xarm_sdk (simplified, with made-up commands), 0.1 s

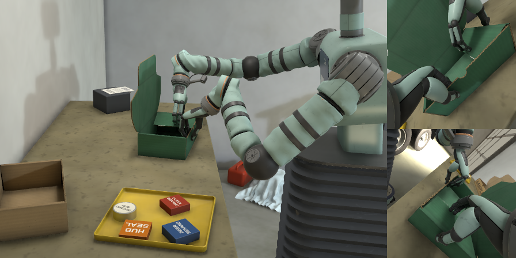R 555 -101 65, 1 1 -100, 2 100 1, 57, tips 13 3 104, 18 71 105, 4 73 105. L 499 29 49, 8 -1 -100, -100 3 -8, 0, tips 14 -32 104, 17 -42 105, 5 -42 104. Base. Camera 307 1300 537, 13 -93 -34, -99 -15 4
right.set_servo_cartesian([555.4, -100.7, 64.6, 179.6, 0.4, 178.9])
right.set_gripper_position(597)
right.move_thumb(12.8, 3.0, 104.3)
right.move_index(18.1, 71.1, 105.0)
right.move_middle(3.7, 73.4, 104.8)
left.set_servo_cartesian([499.1, 28.6, 49.4, -175.6, -0.2, -91.7])
left.set_gripper_position(0)
left.move_thumb(13.6, -32.2, 103.9)
left.move_index(17.5, -41.5, 105.3)
left.move_middle(4.8, -41.9, 103.9)
base.move(0.0, 0.0, 0.0)

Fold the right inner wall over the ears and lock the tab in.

right.set_servo_cartesian([555.8, -104.4, 55.0, 180.0, 0.5, 178.9])
right.set_gripper_position(541)
right.move_thumb(13.0, 3.2, 104.4)
right.move_index(18.1, 65.1, 105.0)
right.move_middle(3.7, 68.4, 104.9)
left.set_servo_cartesian([499.8, 29.7, 44.7, -175.9, 0.0, -91.6])
left.move_thumb(17.4, -57.9, 91.0)
left.move_index(16.0, -25.2, 97.2)
left.move_middle(4.3, -33.7, 99.3)
base.move(0.0, -0.1, 0.0)
